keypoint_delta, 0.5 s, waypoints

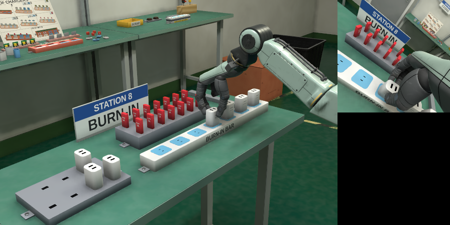R 121 459 1140, -1 100 0, -73 -1 69, 26, tips 20 34 149, 31 79 150, 8 79 150, -13 51 68. Camera 540, -1 38 93, 100 3 0

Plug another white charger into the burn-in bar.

R500503500509500491493501507t500493500i500506500m500506500r500498504
